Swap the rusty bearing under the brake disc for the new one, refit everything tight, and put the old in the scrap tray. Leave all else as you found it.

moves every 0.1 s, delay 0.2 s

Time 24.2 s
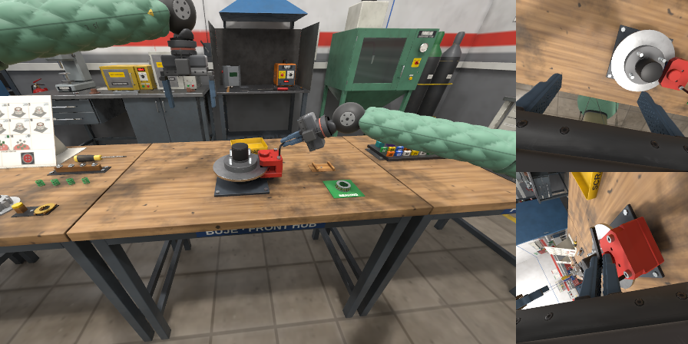C532 R522567405420549534545587480005e669550314 L452534396500600500600500510110e357504316 E494531

R500491503499506498500
R501492506499510498500
R501493510499513497500
R501494512499516497500
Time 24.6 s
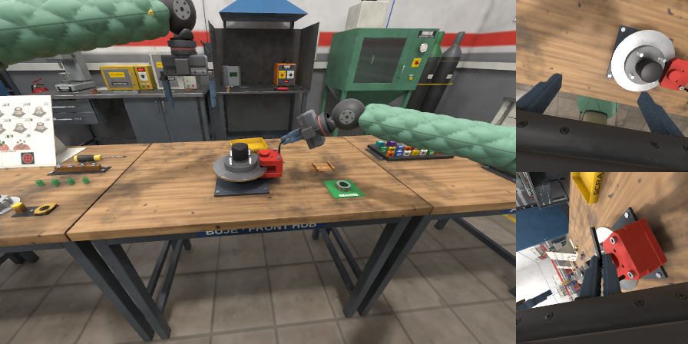C532 R522565406423551538545586476005e669548314 L452534396500600500600500510110e357504316 E494531

R502494514500517498500e492487509
R503495514501518499500e491490510
R503496514502518500500e491495511
R502498512502517501500e490498512
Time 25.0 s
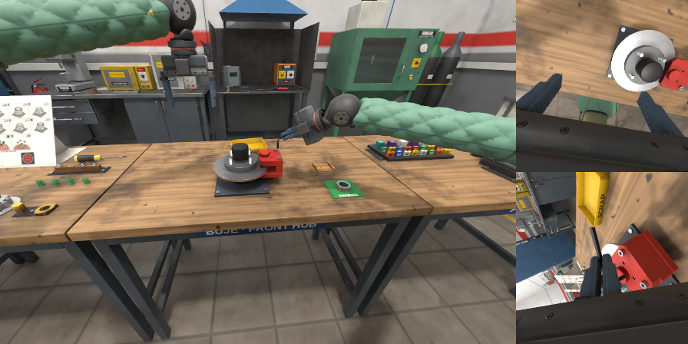C532 R524563412435554554541584465005e667543316 L452534396500600500600500510110e357504316 E494531

R502499510502514502500e491502511
R501500507502511502500
R501503503502507501500
R500505501501503500500
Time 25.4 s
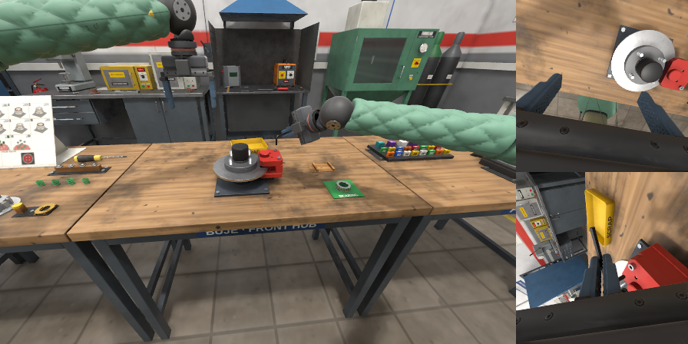C532 R525563417448551568531586459005e665541319 L452534396500600500600500510110e357504316 E494531

hold
R499501499
hold
hold
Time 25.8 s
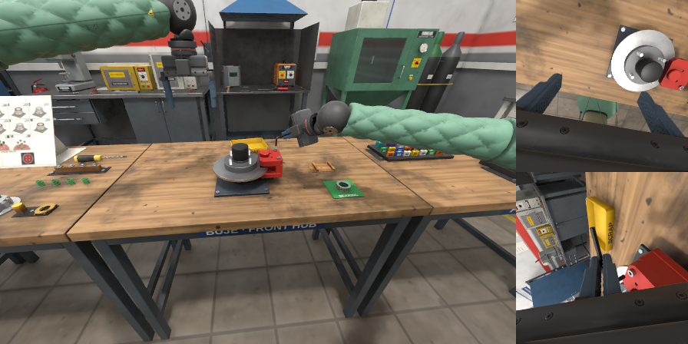C532 R525565418451550571529587459005e664543320 L452534395500600500600500510110e357504316 E494531

R498500498500499501500
R498502498500498501500
R498504499
R499504499
hold
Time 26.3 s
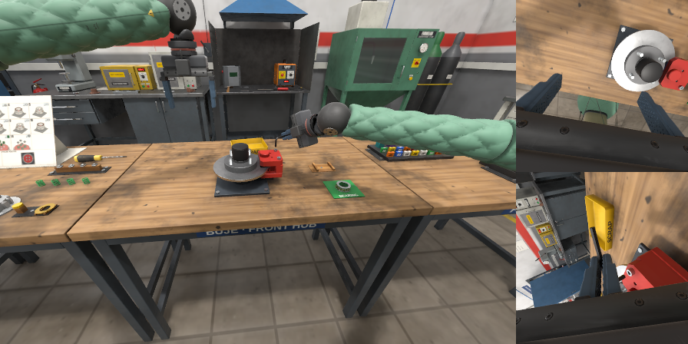C532 R525566418449550570529587459005e664543320 L452534396500600500600500510110e357504316 E494531

hold
hold
R499499499
R499501499
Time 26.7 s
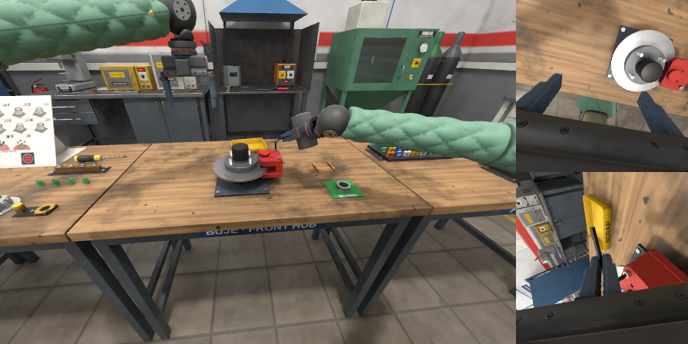C532 R525567418449550570529587459005e664544320 L452534396500600500600500510110e357504316 E494531

R499502499
R499502499
hold
hold
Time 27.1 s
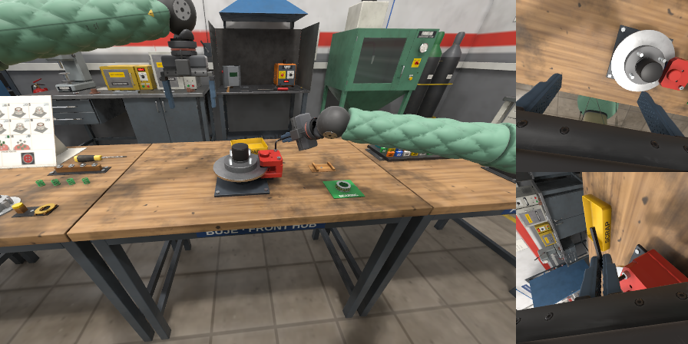C532 R525568418449550570529587459005e664545320 L452534396500600500600500510110e357504316 E494531

R497501500500496500500 L499499499
R496501500500493500500
hold
hold
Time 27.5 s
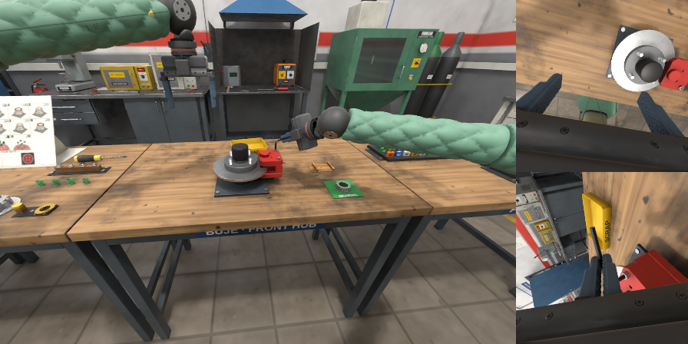C532 R525569418446549568529587460005e665545320 L452534396500600500600500510110e357504316 E494531

R499498497500503500500
R501498496500506500500
R501498495500507500500e496500505
R501499496500507500500e495500506
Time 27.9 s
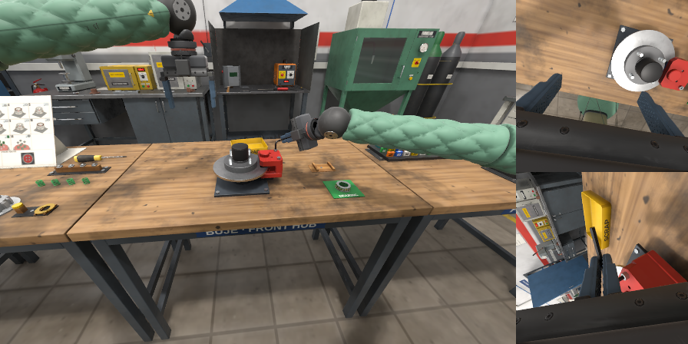C532 R525569418447549569530587460005e665545319 L452534396500600500600500510110e357504316 E494531

R500499497500505500500e495499506
R499499499499501500500e496501505
R498499500499497500500e496500504
R497498500500495500500
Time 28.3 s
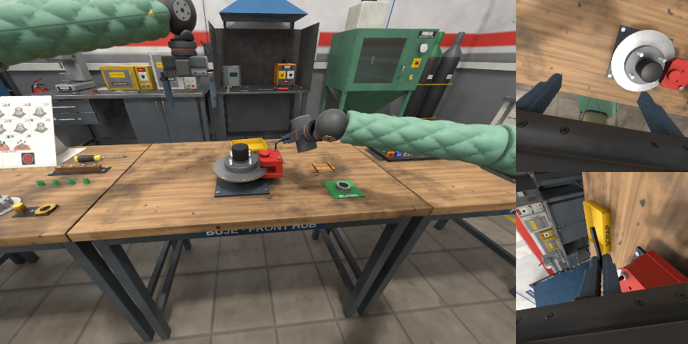C532 R526569417453549573526587459005e664545320 L452534396500600500600500510110e357504316 E494531

R498497499501496500500
hold
hold
R499499499
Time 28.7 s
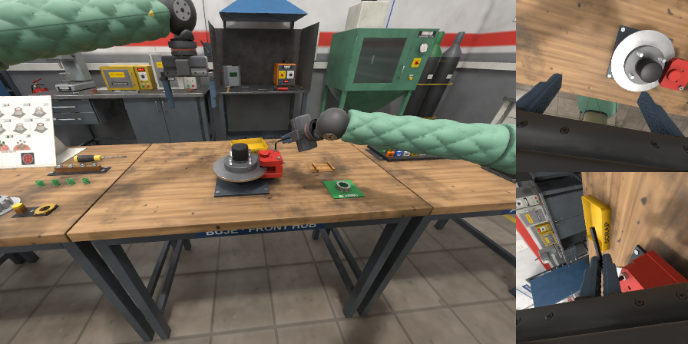C532 R525569418449549571528587460005e664545320 L452534396500600500600500510110e357504316 E494531

R499500499
R499501499
hold
hold
R497500500499493499500
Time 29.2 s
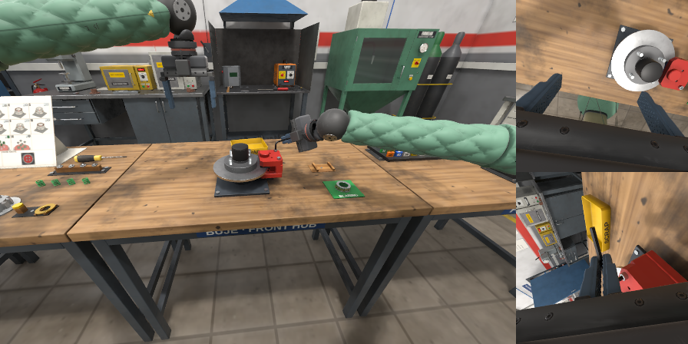C532 R525570418449549571528587460005e665545320 L452534396500600500600500510110e357504316 E494531

R495500502499486499500
R494500503500482500500
R493500502501483500500
R493500502501483499500
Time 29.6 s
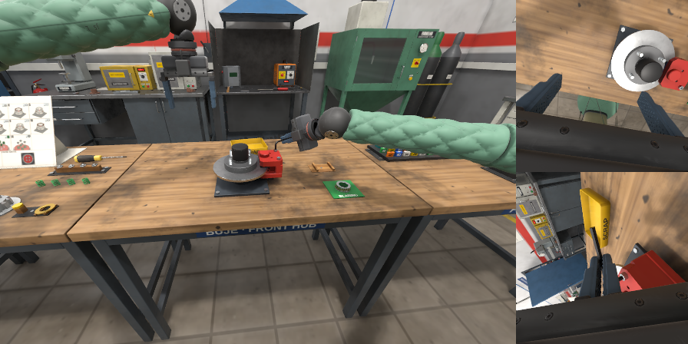C532 R524570419442550565532587462005e665544319 L452534396500600500600500510110e357504316 E494531

R493500502501483499500e494501508
R492500502501483499500
R492500502501483499500
R492500502501483499500
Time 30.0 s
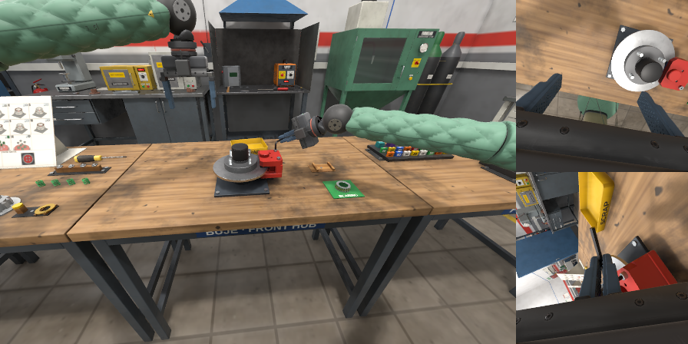C532 R522570420427549548540587471005e664544319 L452534396500600500600500510110e356504316 E494531

R492500501501484500500
R495499500501490500500
R497499499
hold
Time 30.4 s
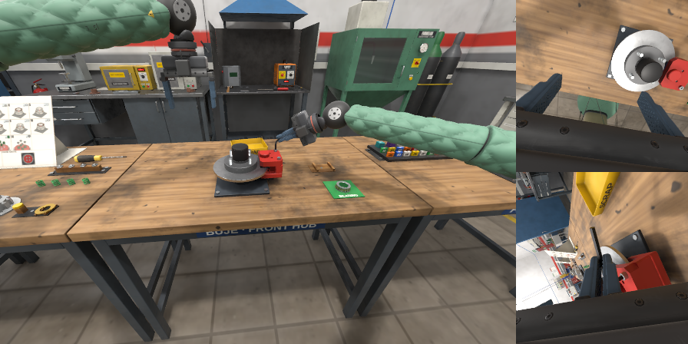C532 R520570421418549529546587482005e662551324 L452534396500600500600500510110e357504316 E494531

hold
R501499499500504500500
R502498498500507500500
R502496498500506500500e500492499
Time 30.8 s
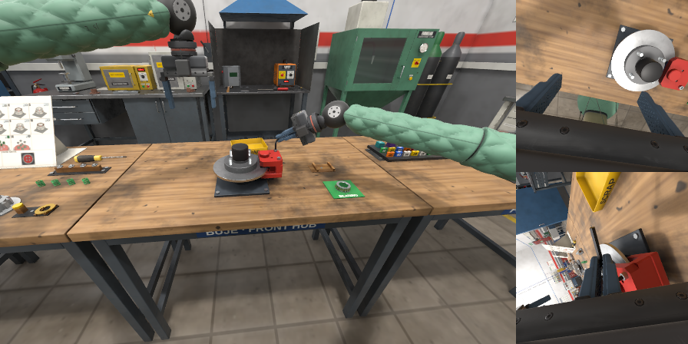C532 R519570421417549527547587484005e661552325 L452534395500600500600500510110e357504316 E494531

R501494498
R500493499
R499493499
hold
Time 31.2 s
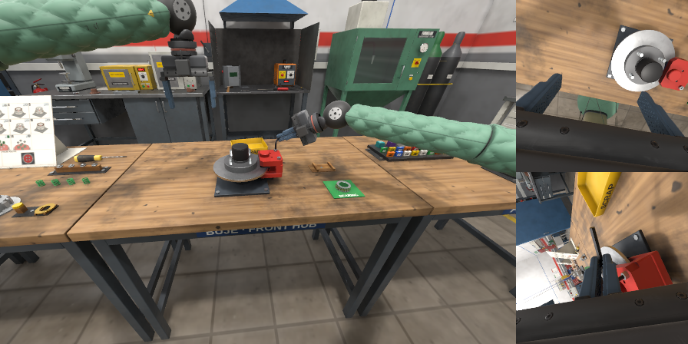C532 R520568421419549533545587481005e663548323 L452534395500600500600500510110e357504316 E494531

hold
R499498498
hold
R499497499
R499492499
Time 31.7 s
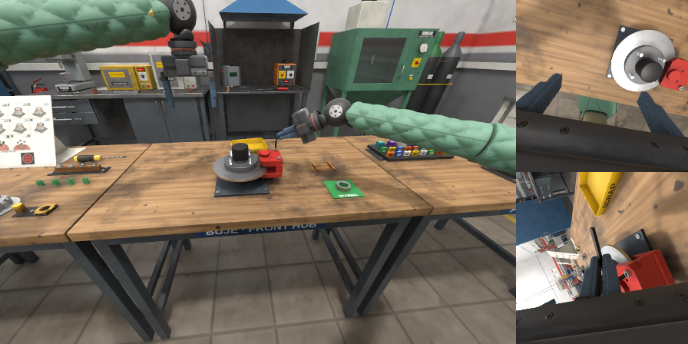C532 R520567421419549532545587480005e662548323 L452534395500600500600500510110e357504316 E494531

R499487499
R501483498502499498500
R503482498505497495500
R509488498512493488500
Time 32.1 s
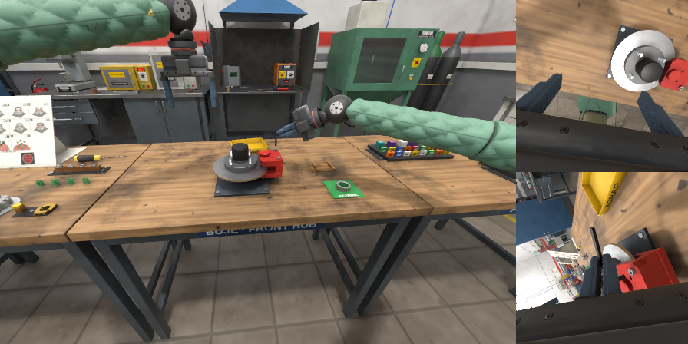C532 R520564421419549532545587481005e662547323 L452534395500600500600500510110e357504316 E494531

R515496497519490481500e499492500
R523505496524485475500e501490497
R529511496528481469500e503492495
R533516496528478466500e504497495
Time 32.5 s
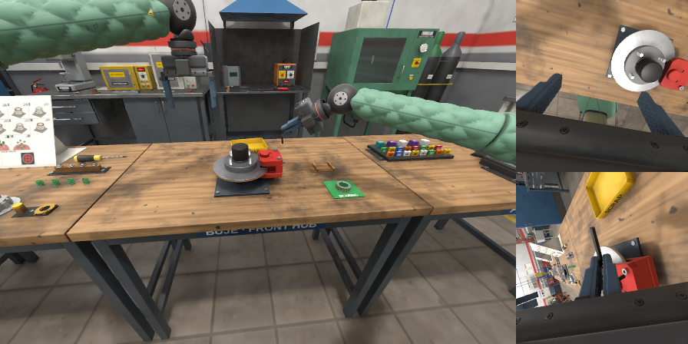C532 R526561420426558535563577505005e663544322 L452534395500600500600500510110e357504316 E494531

R536520496527475464500e503495495
R537523495525473463500
R537525495523472463500
R537527495520471462500
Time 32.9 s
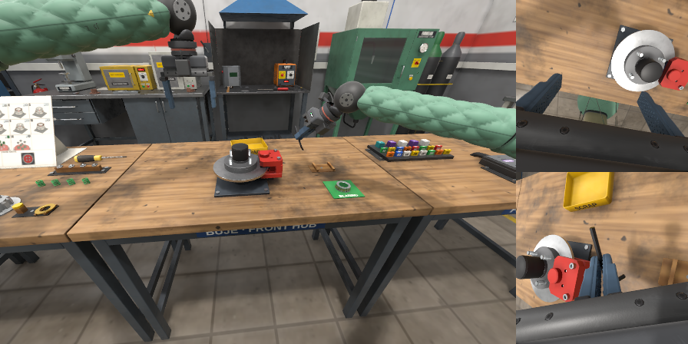C532 R540569419447575540580529553005e666541317 L452534396500600500600500510110e357504316 E494531

R537528495517470462500e502498497
R536530496514469462500e501497498
R534532496511469461500e500497500
R529532496508471464500
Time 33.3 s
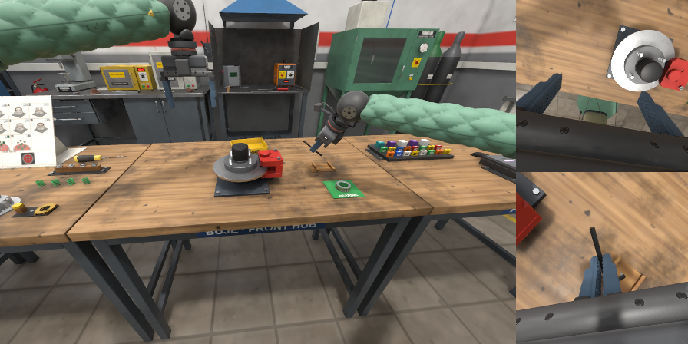C532 R556581417473585545549472582005e669540313 L452534396500600500600500510110e357504316 E494531

R523529496505475469500
R513524497503485481500
R505519498501494492500
R501514499
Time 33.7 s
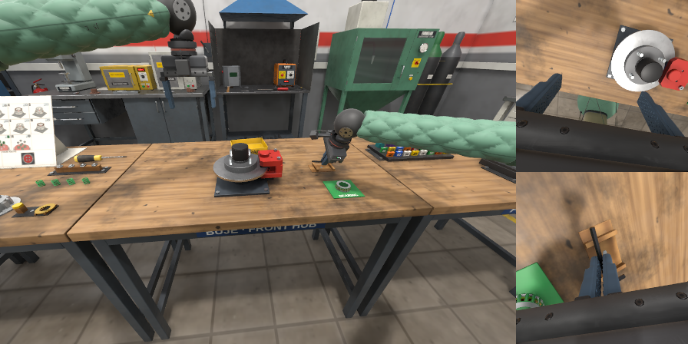C532 R568595416496588548496452587005e670540312 L452534396500600500600500510110e357504316 E494531

R499508499
R499503499
R499500499
R499499499500500500500
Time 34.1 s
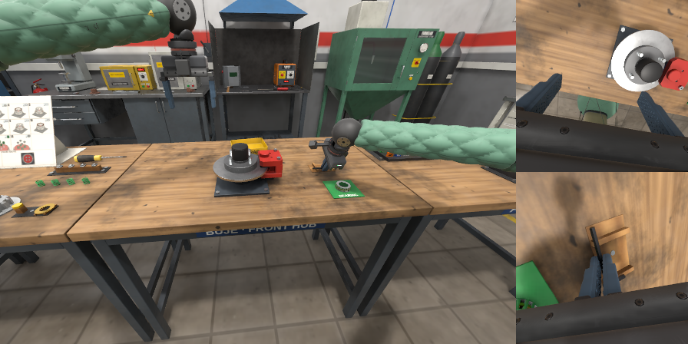C532 R569600416498587548492452587005e670542312 L452534396500600500600500510110e357504316 E494531

hold
R499499499500500500510
hold
hold
hold
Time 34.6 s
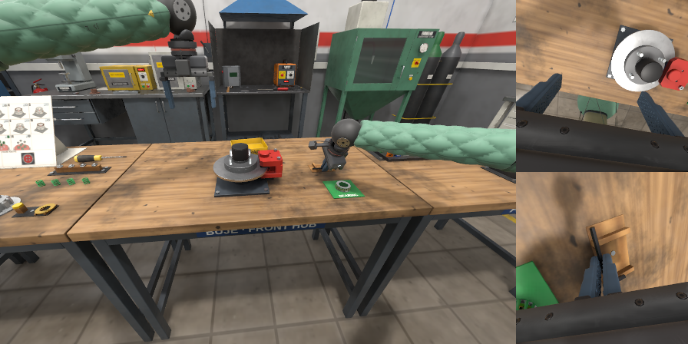C532 R569601416499587549492452587013e669542313 L452534396500600500600500510110e357504316 E494531

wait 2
R499493496
R499487492
R499479488e500492498
R499474486500502501505
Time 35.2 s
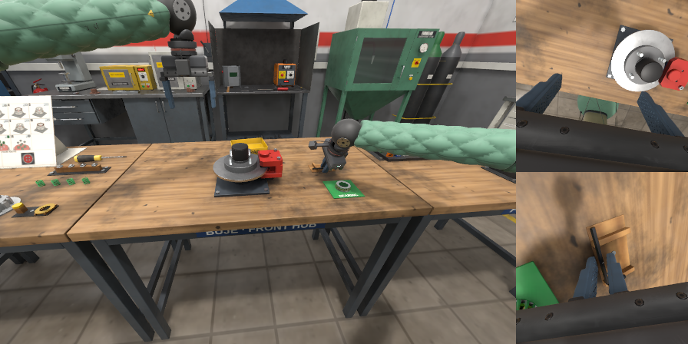C532 R569600416498587548492452587015e670542312 L452534396500600500600500510110e357504316 E494531

R493471487498511506500
R485474490494523512500
R475474494491534516500e480488525
R468474496490542518500e473484531
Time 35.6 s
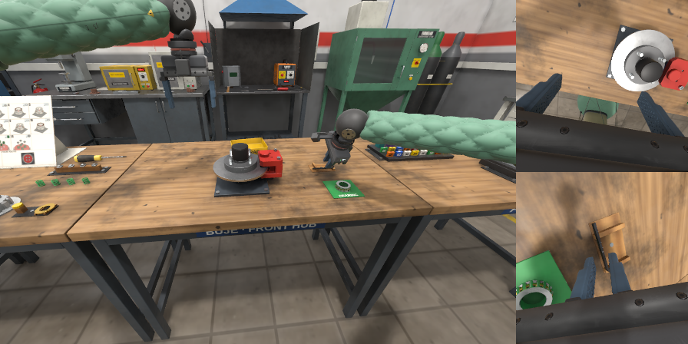C532 R568591411498588548499452588020e671539310 L452534396500600500600500510110e356504316 E494531

R463474497490546518500e469484534
R460474497490548518500e466483534
R460476499490549516500e464483534
R459477500489550515500e461484534
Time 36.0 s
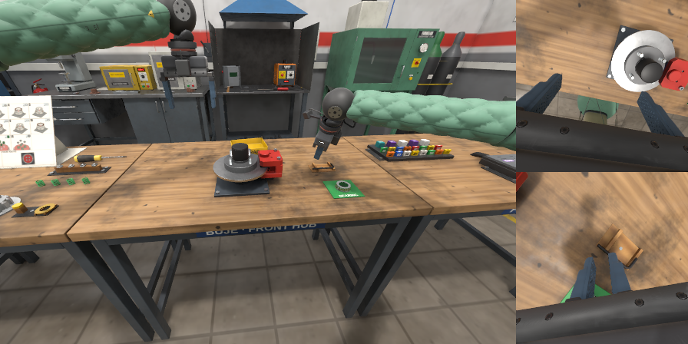C532 R555580409499593536558471576020e662532320 L452534396500600500600500510110e357504316 E494531

R460481500489550513500e460485532
R459483501490551511500e459487531
R459484501490552508500e457487530
R462487501490551506500e458488527
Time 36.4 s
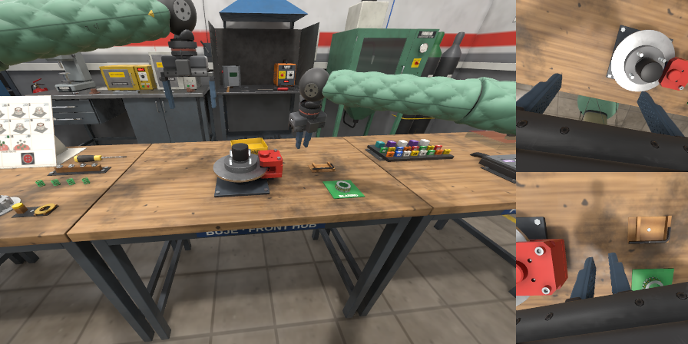C532 R539572409499598521598496520020e648525332 L452534395500600500600500510110e357504316 E494531

R465491501491548505500e462490523
R472497500492542503500e467493519
R480503500494533502500
R488508500496523501500
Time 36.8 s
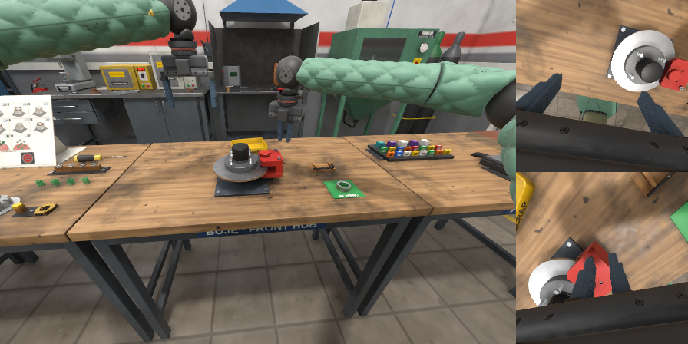C532 R523567410500600507586503449020e632518342 L452534395500600500600500510110e357504316 E494531

R495511499498511500500
R499511499
R500507499
hold
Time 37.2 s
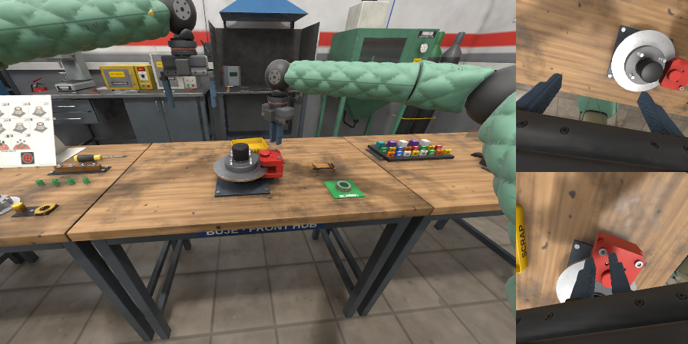C532 R517570410500600500562500422020e626518346 L452534395500600500600500510110e357504316 E494531

hold
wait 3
R501499499
hold
R501499499500501500500
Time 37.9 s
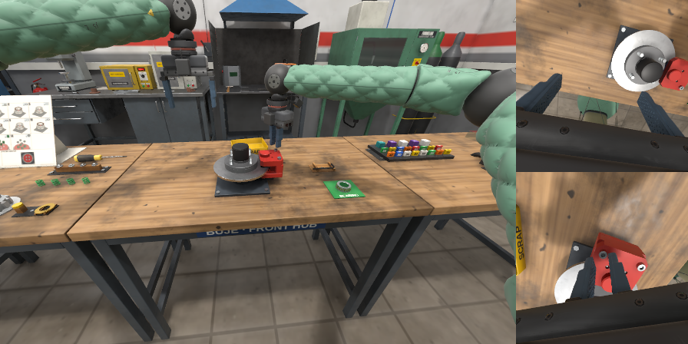C532 R517572411500600500562500422020e626519346 L452534395500600500600500510110e357504316 E494531

hold
hold
R501503499
R502507498
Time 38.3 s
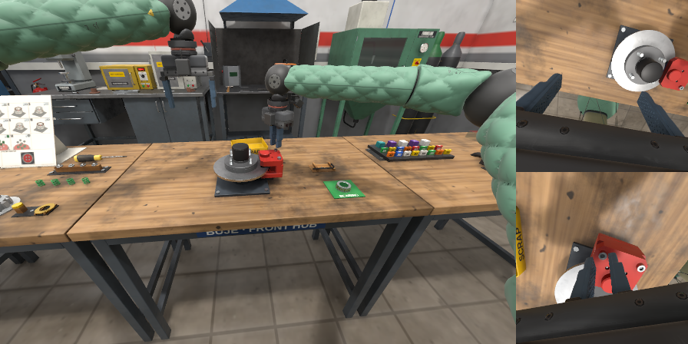C532 R517572411500600500562500421020e626519346 L452534395500600500600500510110e357504316 E494531

R501509498
R500508499
R500504499
hold
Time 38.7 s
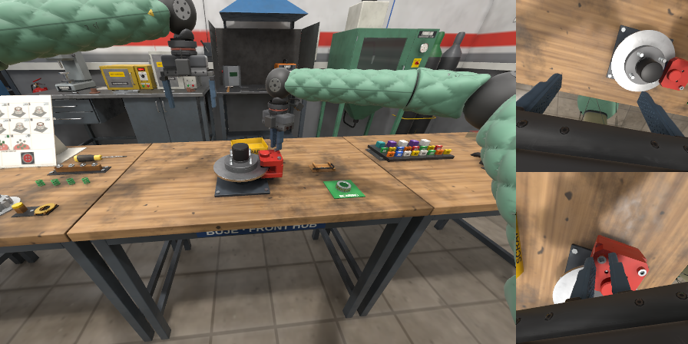C532 R518575410500600500562500421020e627520346 L452534395500600500600500510110e357504316 E494531

hold
R500498499500500500480
hold
R500499499
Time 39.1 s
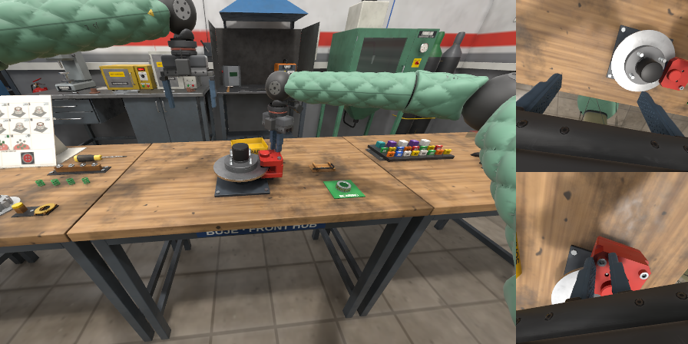C532 R518577410500600500562500421020e627521346 L452534395500600500600500510110e357504316 E494531

hold
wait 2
R500499499500478500500e496505504
R500499499500457500500
R500499499500447500500e497513506
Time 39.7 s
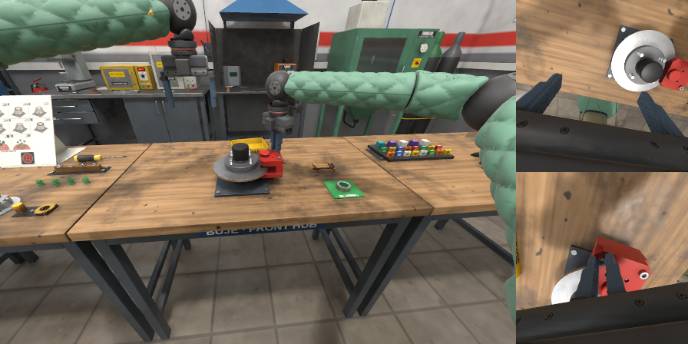C532 R518577410500600500564500423012e627521346 L452534395500600500600500510110e357504316 E494531

R500499499500447500500
R500499499500447500500e497513506
R500499499500448500500
R500499499500446500500e496513506
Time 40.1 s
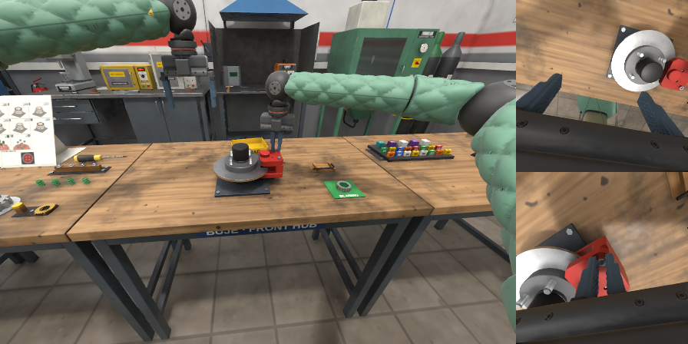C532 R518577410500600500599500488012e627524347 L452534395500600500600500510110e357504316 E494531

R500499499500447500500
R500499499500447500500e496511505
R500499499500447500500
R500499499500447500500e496511505
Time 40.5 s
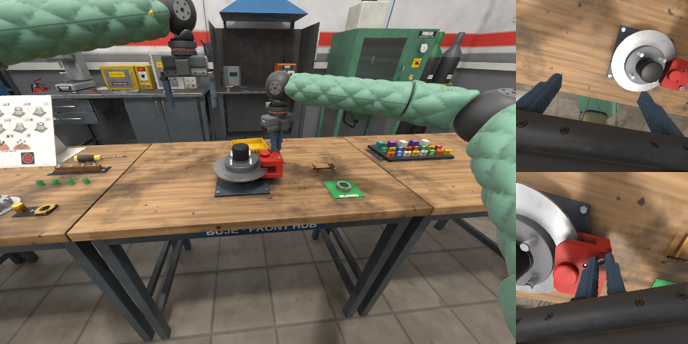C532 R518577410500600500579500561012e628528348 L452534395500600500600500510110e357504316 E494531

R500499499500447500500
R500499499500446500500e496510505
R500499499500447500500
R500499499500447500500e497510504
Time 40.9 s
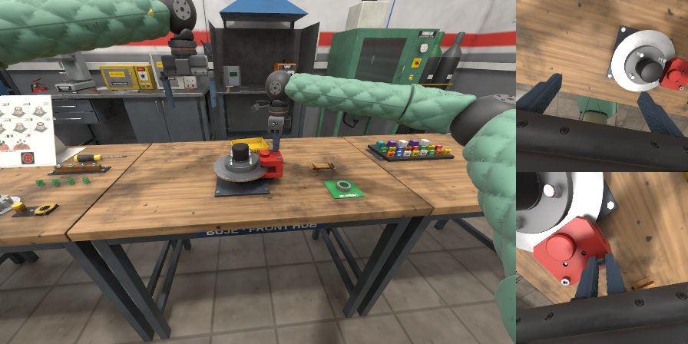C532 R518577410500600500514500599012e628531349 L452534395500600500600500510110e357504316 E494531

R500499499500446500500
R500499499500447500500e495510505
R500499499500447500500
R500499499500446500500e494508505
